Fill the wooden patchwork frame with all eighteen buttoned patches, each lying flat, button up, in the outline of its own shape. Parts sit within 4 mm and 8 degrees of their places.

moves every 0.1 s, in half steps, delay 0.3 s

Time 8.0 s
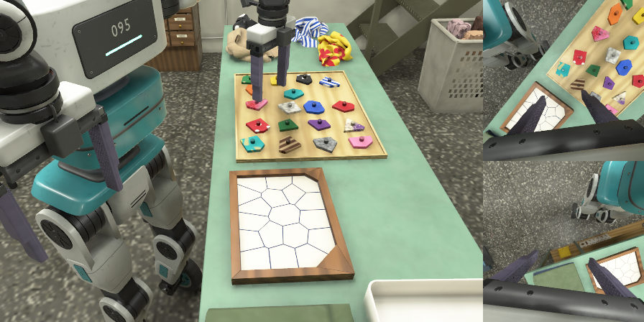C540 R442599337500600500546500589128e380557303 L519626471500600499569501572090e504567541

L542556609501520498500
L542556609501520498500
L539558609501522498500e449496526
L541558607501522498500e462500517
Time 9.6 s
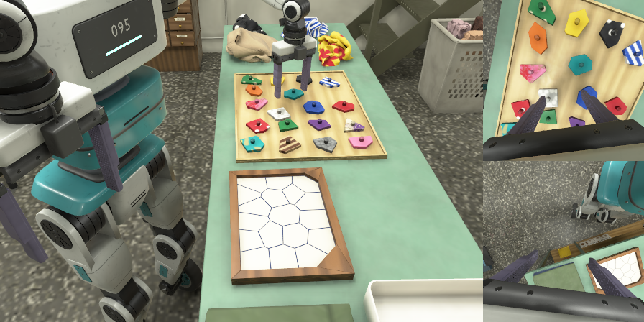C540 R442599337500600500546500589128e380557303 L538657522500600500589500545090e476565559

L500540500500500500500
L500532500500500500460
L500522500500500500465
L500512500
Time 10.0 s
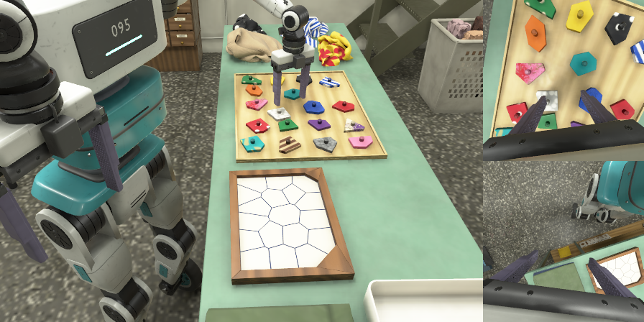C540 R442599337500600500546500589128e380557303 L537666522500600500589500545055e479566558

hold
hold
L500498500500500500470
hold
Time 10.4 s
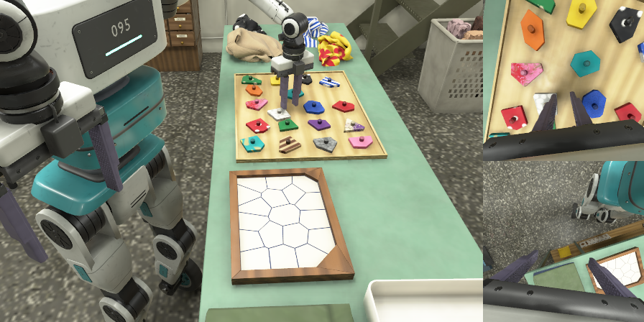C540 R442599337500600500546500589128e380557303 L537668521500600500589500545030e480567557

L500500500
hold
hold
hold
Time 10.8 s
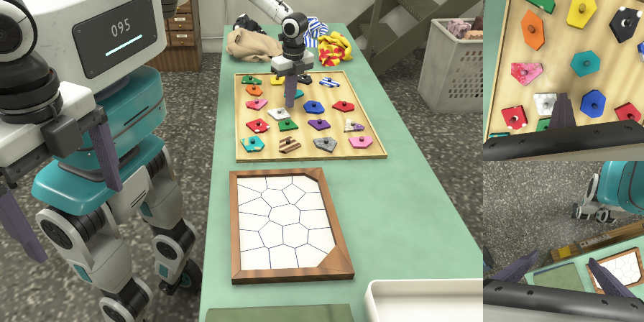C540 R442599337500600500546500589128e380557303 L537668522500600500589500545000e480567557

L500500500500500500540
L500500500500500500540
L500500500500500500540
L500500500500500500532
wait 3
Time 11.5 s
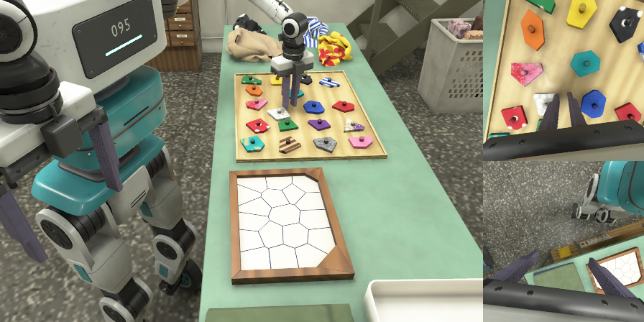C540 R442599337500600500546500589128e380557303 L537668522500600500589500545042e480567557

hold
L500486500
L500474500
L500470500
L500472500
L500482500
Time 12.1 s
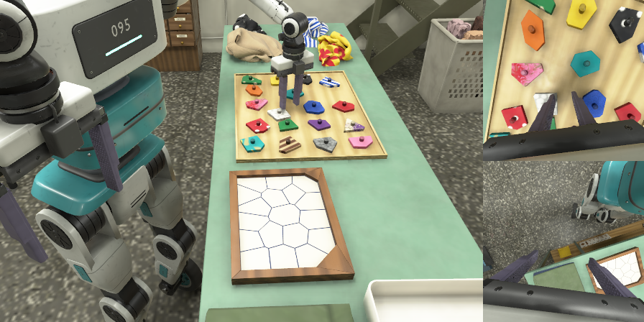C540 R442599337500600500546500589128e380557303 L537666521500600500589500545042e479566557

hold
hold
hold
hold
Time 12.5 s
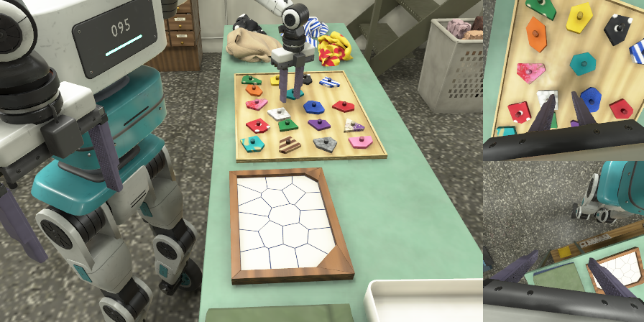C540 R442599337500600500546500589128e380557303 L537662521500600500589500545042e478566558

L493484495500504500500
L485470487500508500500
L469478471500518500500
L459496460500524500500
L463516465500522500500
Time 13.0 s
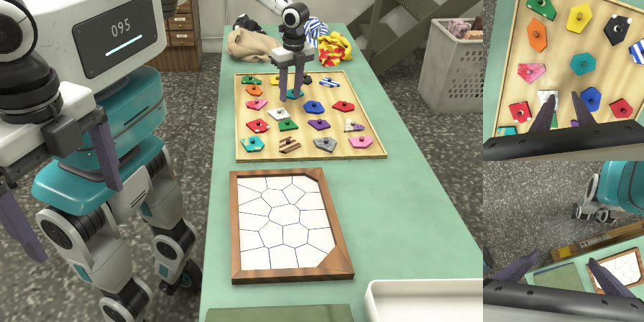C540 R442599337500600500546500589128e380557303 L536658520500600500591500542042e476565559

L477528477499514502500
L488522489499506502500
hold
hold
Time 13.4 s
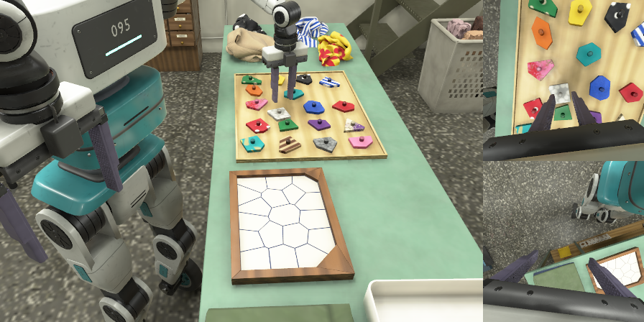C540 R442599337500600500546500589128e380557303 L529660514500600500596500529042e476565559

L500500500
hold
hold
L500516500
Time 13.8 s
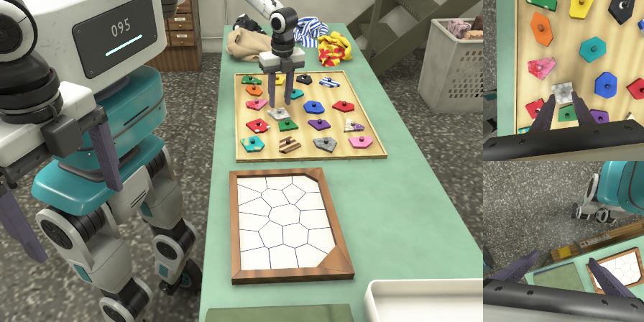C540 R442599337500600500546500589128e380557303 L528662513500600500596500528042e476565559

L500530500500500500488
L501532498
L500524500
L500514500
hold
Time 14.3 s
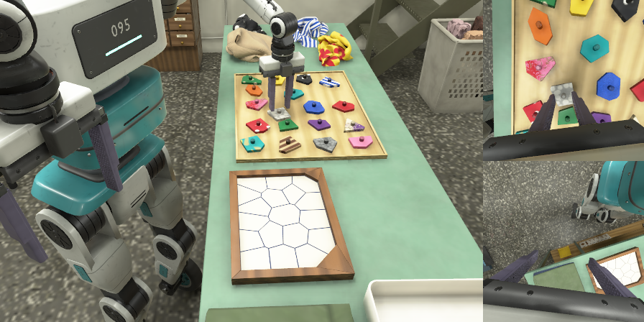C540 R442599337500600500546500589128e380557303 L528667513500600500596500528042e478565558

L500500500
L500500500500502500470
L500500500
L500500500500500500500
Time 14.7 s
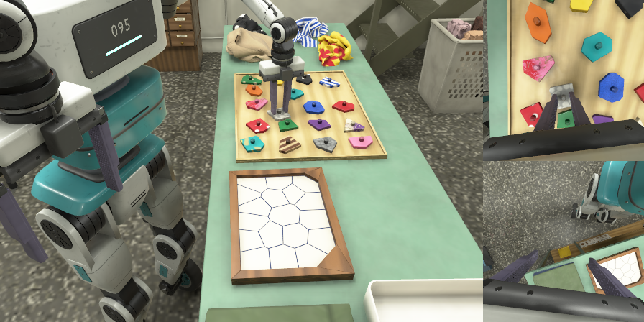C540 R442599337500600500546500589128e380557303 L528668513500600500596500528030e479566558

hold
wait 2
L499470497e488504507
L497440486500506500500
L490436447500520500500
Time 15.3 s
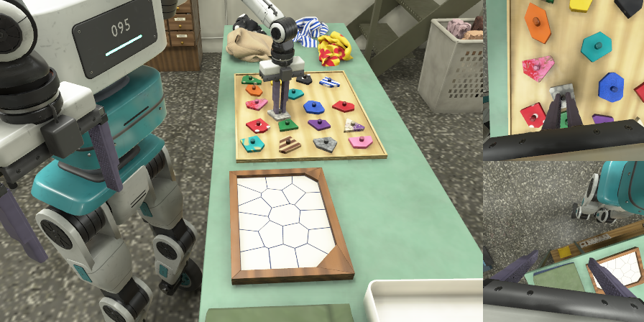C540 R442599337500600500546500589128e380557303 L528668513500600500596500527013e479566558

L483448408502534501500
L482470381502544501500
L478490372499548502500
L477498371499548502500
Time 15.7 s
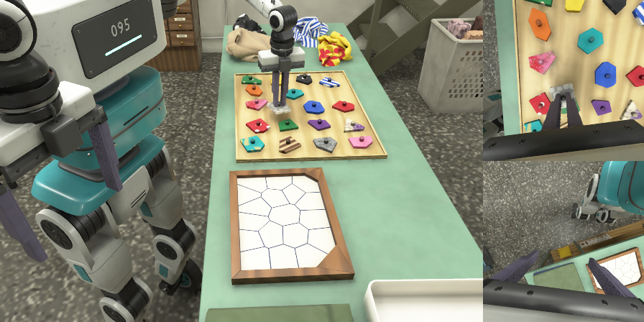C540 R442599337500600500546500589128e380557303 L526655499501600500600499509013e480566557

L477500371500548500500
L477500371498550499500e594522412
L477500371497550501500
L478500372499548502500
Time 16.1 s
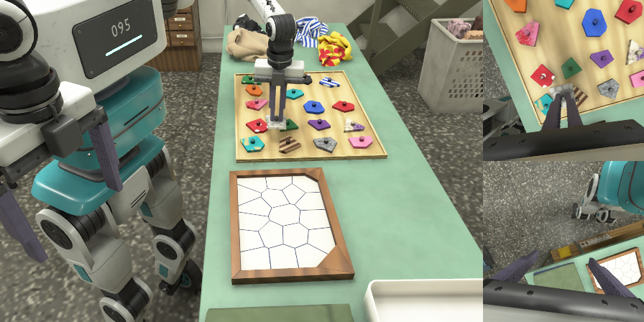C540 R442599337500600500546500589128e380557303 L522655474500600501597500477013e501573544

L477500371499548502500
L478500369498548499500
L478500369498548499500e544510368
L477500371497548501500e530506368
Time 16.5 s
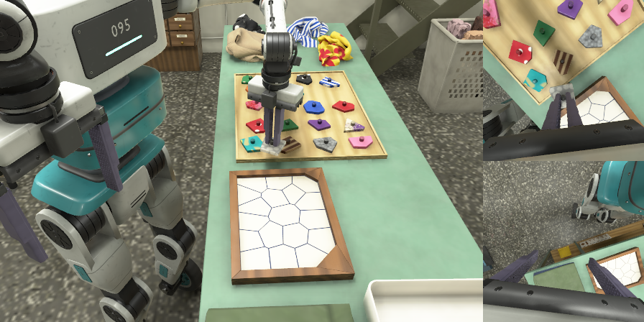C540 R442599337500600500546500589128e380557303 L516655442499600501579501439013e519577519

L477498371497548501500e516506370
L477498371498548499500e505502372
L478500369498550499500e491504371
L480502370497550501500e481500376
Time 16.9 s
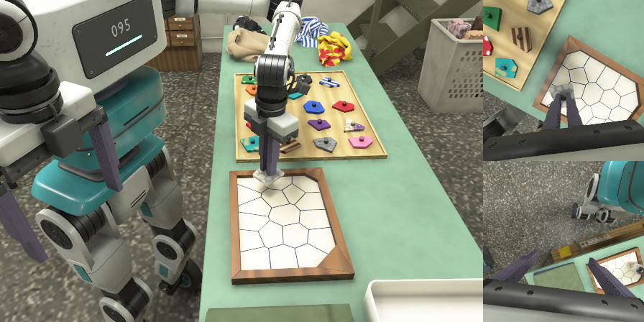C540 R442599337500600500546500589128e380557303 L512655417499600501556501417013e526579490

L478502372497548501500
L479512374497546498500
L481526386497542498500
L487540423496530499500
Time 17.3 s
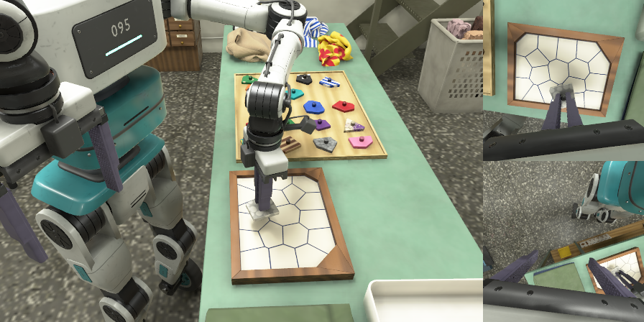C540 R442599337500600500546500589128e380557303 L507655385499600501517502402013e522579461

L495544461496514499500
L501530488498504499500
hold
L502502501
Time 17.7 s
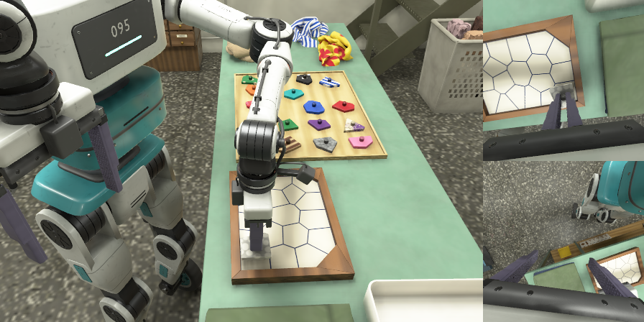C540 R442599337500600500546500589128e380557303 L504662371500600501499501400013e513584444

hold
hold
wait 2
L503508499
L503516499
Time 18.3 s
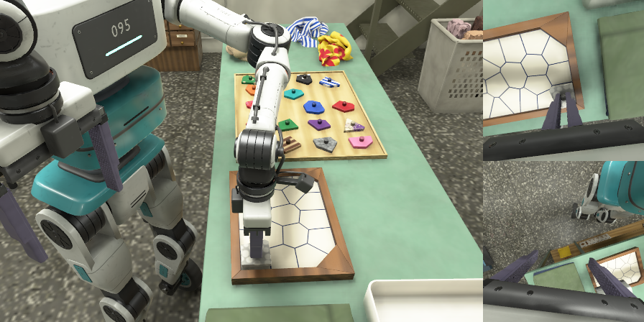C540 R442599337500600500546500589128e380557303 L504663371500600500499500400013e513584444

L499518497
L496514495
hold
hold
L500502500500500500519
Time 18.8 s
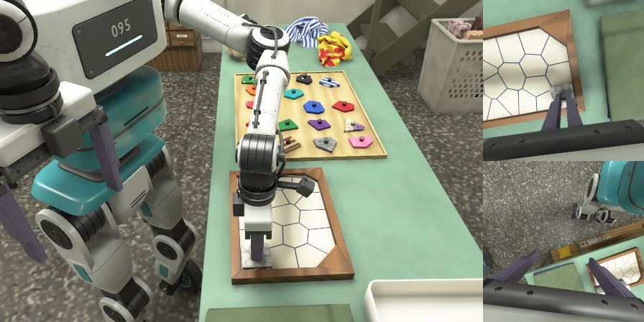C540 R442599337500600500546500589128e380557303 L504666370500600501499501400013e512586443

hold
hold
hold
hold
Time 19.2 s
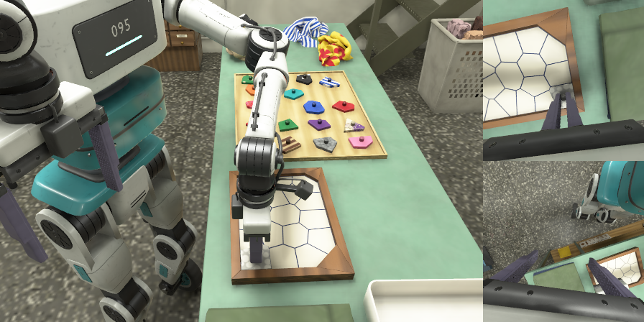C540 R442599337500600500546500589128e380557303 L504667370500600500499500400023e512586443

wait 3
L501472506
L504448519500502500510
L512450554e539468553
L518468587e549476584
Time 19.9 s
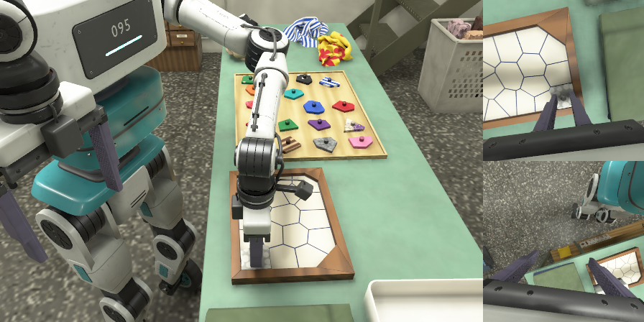C540 R442599337500600500546500589128e380557303 L504667370500600501499501400032e512585444

L521486604e546488599
L518496609501502503500e537496602
L515500609e528494604
L515502609502502501500
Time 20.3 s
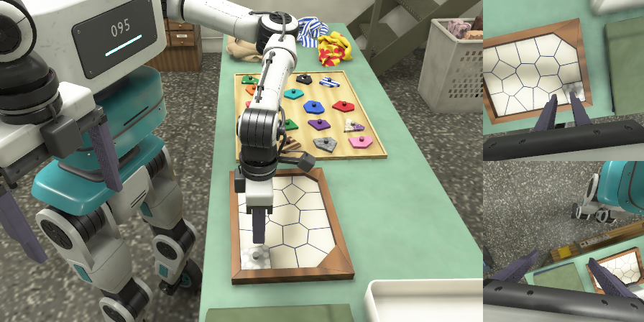C540 R442599337500600500546500589128e380557303 L507657387501600500498500400042e522580460

L515502609
L512502610
L509502610502502501500
L507502611
